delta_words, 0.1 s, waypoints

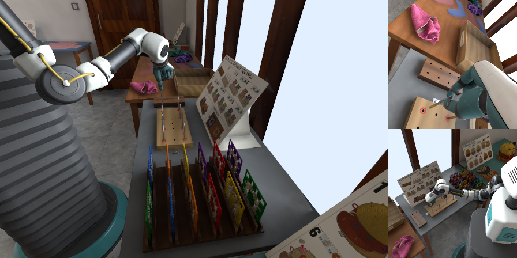R -141 300 789, 0 100 7, 0 -7 100, 0, tips 15 39 125, 16 56 126, 6 44 65, -10 42 57, -21 41 52. Base. Camera 445, 2 56 83, 100 -3 0

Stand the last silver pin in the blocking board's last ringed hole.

R left 1 down 23 tipaway 0 open 1t500507498i501494498m500500500r500500500l500500500 B500500500
